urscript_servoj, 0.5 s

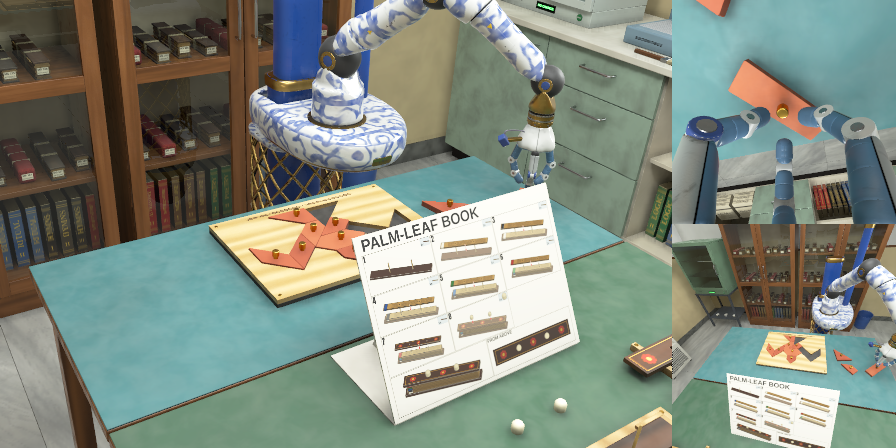R joints -21 44 12 85 -11 51 -99, 530 258 66, 1 0 -100, -71 71 -1, 32, tips 0 -24 146, 20 12 146, -21 12 146. Torso joints 534. Base. Camera 1627 -1029 849, -72 48 -50, 53 85 4
servoj([-0.3714, 0.7755, 0.2013, 1.4824, -0.1907, 0.8958, -1.7211])
rq_move(198)
set_thumb([0.000, -0.024, 0.146])
set_index([0.020, 0.012, 0.146])
set_middle([-0.021, 0.012, 0.146])
set_torso([0.534])
set_base([0.000, 0.000, 0.0000])

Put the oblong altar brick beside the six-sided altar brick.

servoj([-0.3765, 0.8391, 0.1936, 1.4744, -0.2043, 0.8404, -1.7129])
rq_move(224)
set_thumb([0.000, -0.017, 0.146])
set_index([0.014, 0.008, 0.146])
set_middle([-0.015, 0.009, 0.146])
